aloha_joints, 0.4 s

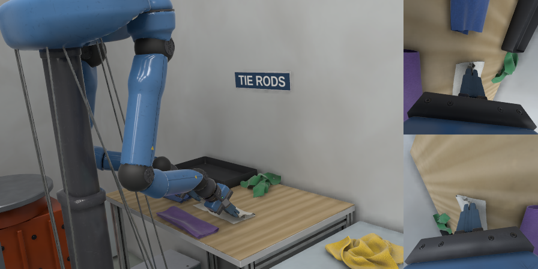R joints -21 -30 106 -23 -38 -55, 369 -162 897, 67 0 -74, -74 1 -67, 2. L joints -43 -21 101 -35 -52 -32, 381 71 898, 67 -1 -74, 74 0 67, 2. Torso joints 846. Base. Camera -647 -1380 1544, 58 78 -22, 79 -61 -9
[-0.757, -0.372, 1.760, -0.619, -0.904, -0.551, 0.02, -0.370, -0.523, 1.848, -0.403, -0.668, -0.960, 0.02, 0.846, 0.000, 0.000, 0.000]

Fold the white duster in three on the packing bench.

[-0.629, -0.304, 1.860, -0.397, -1.066, -0.842, 0.00, -0.290, -0.443, 1.956, -0.214, -0.927, -1.200, 0.00, 0.845, 0.000, 0.000, 0.000]
